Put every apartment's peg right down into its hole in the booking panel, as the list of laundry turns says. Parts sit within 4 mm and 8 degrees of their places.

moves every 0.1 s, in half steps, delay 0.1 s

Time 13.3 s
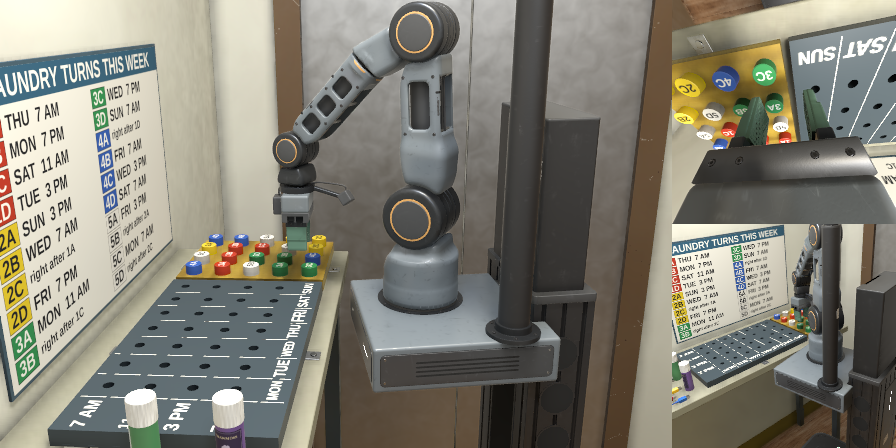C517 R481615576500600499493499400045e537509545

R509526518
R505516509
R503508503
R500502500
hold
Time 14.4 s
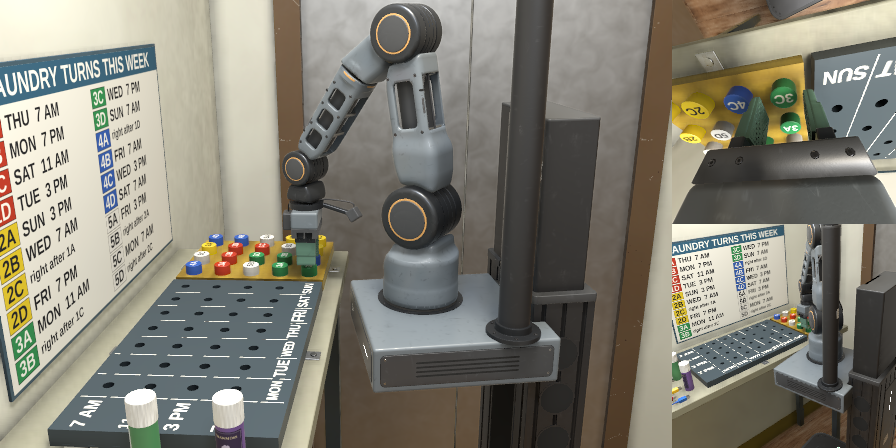C517 R485624581500600500492500400045e529510550

R499526498
R500514500
hold
hold
R500500500500500500467
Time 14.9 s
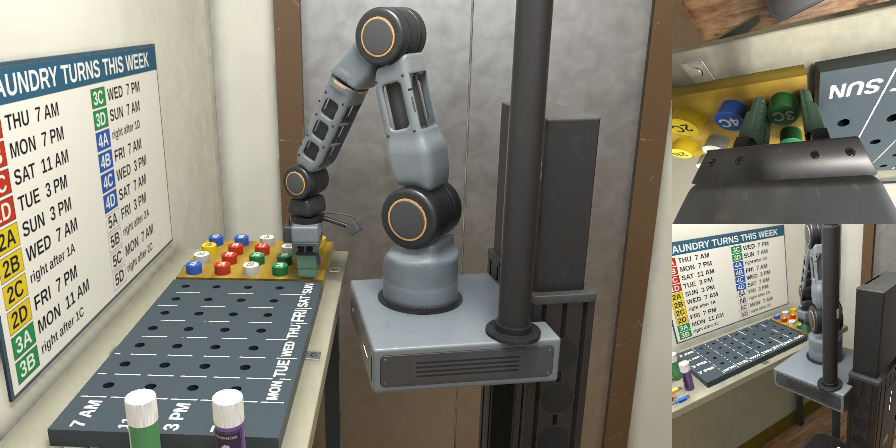C517 R485631581500600500492500400034e524511553

hold
R500498500
R500490500
R499482498
R499472498
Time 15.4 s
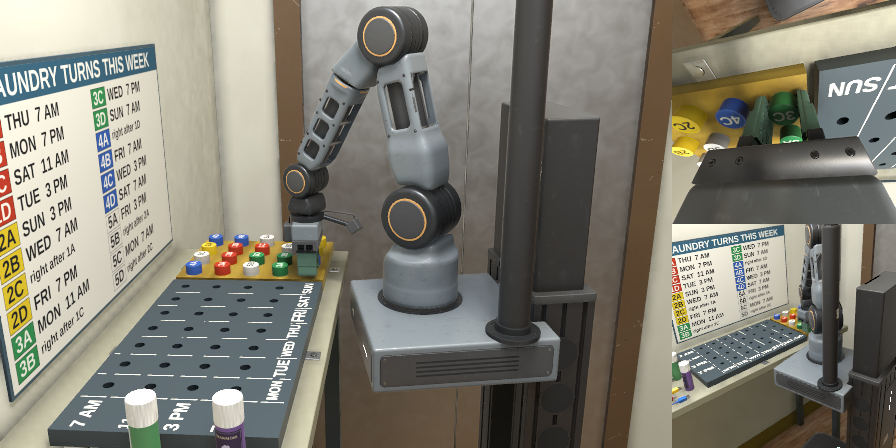C517 R485629581500600500492500400032e525511553

R499462498
R496458491
R491458482
R482464464
R474472446
